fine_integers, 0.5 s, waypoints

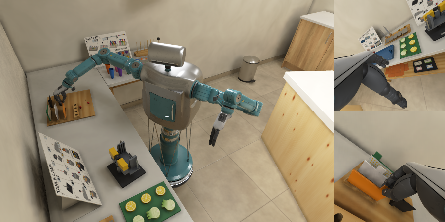R 394 -715 109, 7 -5 -100, 75 -66 8, 0, tips 15 37 124, 24 50 126, 6 52 125. L 309 420 302, 0 0 -100, -100 0 0, 96, tips 15 12 123, 21 -106 124, 4 -106 125. Base. Camera 1105 562 1129, -66 -36 -66, -50 87 3
39415,-71522,10873,27964,12652,612,0,1513,3712,12398,2436,5046,12572,614,5188,12489,30936,42002,30206,22218,-22211,-1,9600,1521,1199,12310,2116,-10566,12424,410,-10620,12530,0,0,0

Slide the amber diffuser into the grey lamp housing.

41006,-68083,15964,27917,12916,589,0,1698,5129,11902,2193,4214,12277,568,4590,12191,30920,41974,30187,22214,-22214,-7,9600,1521,1199,12310,2116,-10566,12424,410,-10620,12529,-8,-15,0
